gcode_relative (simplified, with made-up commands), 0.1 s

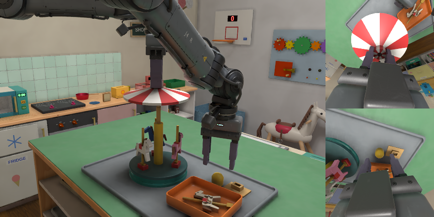R 359 -164 72, -1 0 -100, 43 -90 -1, 56. L 284 -2 269, 0 1 -100, -70 -71 0, 35. Base. Camera -203 -550 398, 66 71 -27, 73 -68 1

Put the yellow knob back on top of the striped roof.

T1 G91 G1 X-0.1 Y0.8 Z-0.2
T2 G91 G1 X0.0 Y0.0 Z0.0 A0.0 B0.0 C0.0 S21.1
